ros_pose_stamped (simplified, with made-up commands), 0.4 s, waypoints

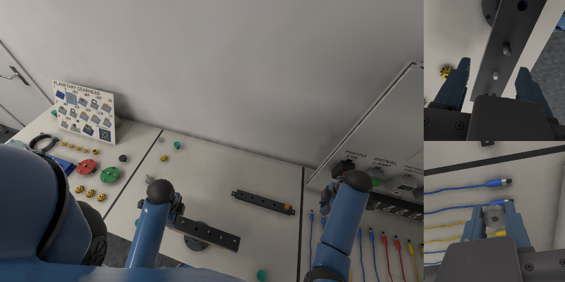R 499 -316 142, 0 0 -100, 100 2 0, 27. L 273 224 159, 1 -6 -100, -99 -14 0, 61. Base. Camera 101 24 908, 59 20 -78, 32 -95 0
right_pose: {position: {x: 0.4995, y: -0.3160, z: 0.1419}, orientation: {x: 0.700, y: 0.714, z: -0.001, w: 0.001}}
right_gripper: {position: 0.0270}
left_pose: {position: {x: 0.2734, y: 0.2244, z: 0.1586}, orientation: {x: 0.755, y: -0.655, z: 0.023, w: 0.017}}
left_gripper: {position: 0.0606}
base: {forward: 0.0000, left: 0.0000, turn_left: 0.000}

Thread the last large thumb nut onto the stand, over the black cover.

right_pose: {position: {x: 0.4998, y: -0.3159, z: 0.1419}, orientation: {x: 0.700, y: 0.714, z: -0.002, w: 0.001}}
right_gripper: {position: 0.0169}
left_pose: {position: {x: 0.2967, y: 0.2973, z: 0.1814}, orientation: {x: 0.831, y: -0.554, z: 0.040, w: -0.028}}
left_gripper: {position: 0.0499}
